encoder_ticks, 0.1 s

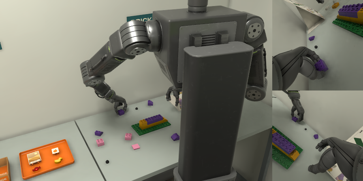R joints 2 26 -47 115 -2 -65 42, 374 -55 112, -3 6 -100, 97 25 -1, 55, tips 12 6 104, 20 73 105, 6 73 105, -8 34 52, -18 33 48. L joints 46 34 -86 50 124 -35 -87, 510 209 18, 0 0 -100, -37 93 0, 29, tips 13 -16 105, 20 -58 106, 5 -58 106, -8 -34 55, -18 -33 50. Torso joints 912. Base. Camera -761 405 817, 86 -20 -46, -24 -97 -3
2068,2347,1509,3354,2027,1309,2528,55,12,6,104,20,73,105,6,73,105,-8,34,52,-18,33,48,2570,2431,1074,2613,3457,1648,1063,29,13,-16,105,20,-58,106,5,-58,106,-8,-34,55,-18,-33,50,912,0,0,2048

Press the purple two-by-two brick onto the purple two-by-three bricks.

2060,2497,1565,3382,2159,1406,2483,55,13,5,104,20,73,105,6,73,105,-8,35,54,-18,33,48,2571,2434,1071,2620,3454,1652,1069,13,14,-35,101,19,-51,104,5,-50,103,-8,-34,53,-18,-33,48,912,0,0,2048
